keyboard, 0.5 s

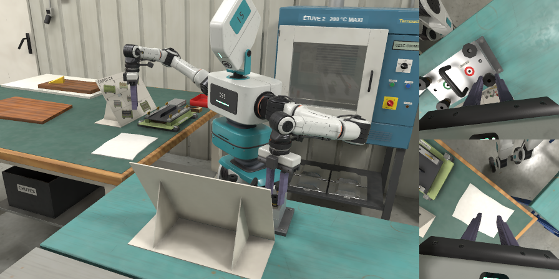R -355 499 1700, 0 100 0, 11 0 -99, 45. L 221 608 1027, 0 100 0, 70 0 -72, 34. Base. Camera 1622, 1 37 93, 100 -1 0

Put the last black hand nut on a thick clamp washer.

L> s2 e60 x12
